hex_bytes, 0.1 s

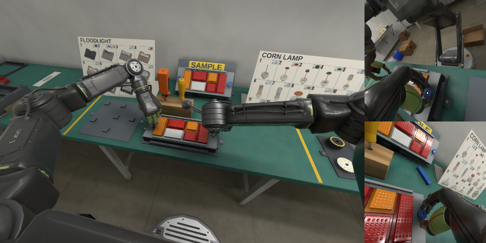R 134 457 348, 0 100 1, 59 -1 81, 16, tips 13 31 124, 24 63 125, 6 61 124, -10 43 56, -22 42 51. L -140 458 404, 0 100 -1, -58 1 82, 17, tips 15 -31 124, 23 -64 125, 6 -61 125, -10 -43 56, -22 -42 51. Base. Head 12 48. Camera 513, 0 75 67, 100 0 0

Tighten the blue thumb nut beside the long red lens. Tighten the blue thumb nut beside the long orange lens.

8098097EE8068027DAFCE7E478083280B83E8178038308188008008008008008008077FF7E77FB80D7CFF957F088683480A7C08188017CA81E800800800800800800800800800800800
